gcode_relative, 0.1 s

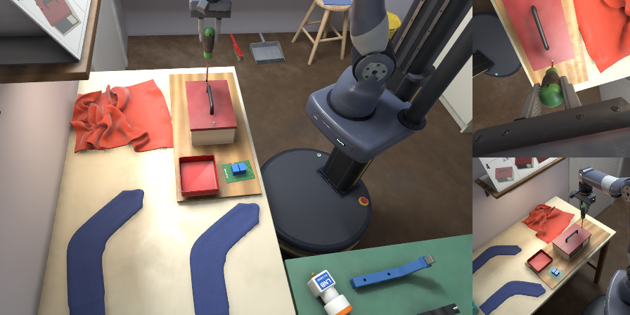R 412 -324 281, 1 -1 -100, 90 -44 2, 32. Base. Camera 857 418 843, -38 -47 -80, -83 55 8

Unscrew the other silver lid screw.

G91 G1 X0.7 Y-0.2 Z0.9 A0.3 B-0.4 C-10.0 S0.7
